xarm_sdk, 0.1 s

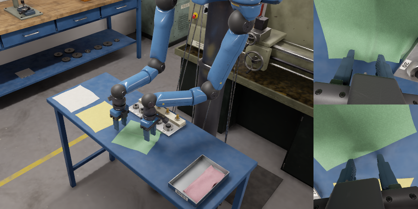R 505 -186 31, 0 0 -100, 100 0 0, 44. L 469 -2 46, -2 3 -100, -99 -11 2, 44. Base. Camera 1381 792 1141, -62 -51 -59, -65 76 3
right.set_servo_cartesian([505.3, -185.8, 31.1, -180.0, 0.0, 89.7])
right.set_gripper_position(398)
left.set_servo_cartesian([469.4, -1.5, 45.9, 179.0, 1.7, -84.0])
left.set_gripper_position(400)
base.move(0.0, 0.0, 0.0)

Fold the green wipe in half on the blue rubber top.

right.set_servo_cartesian([504.1, -171.0, 31.9, -179.9, 0.0, 97.2])
left.set_servo_cartesian([463.2, 3.1, 35.5, 179.8, 0.6, -77.9])
base.move(0.0, 0.2, 0.0)
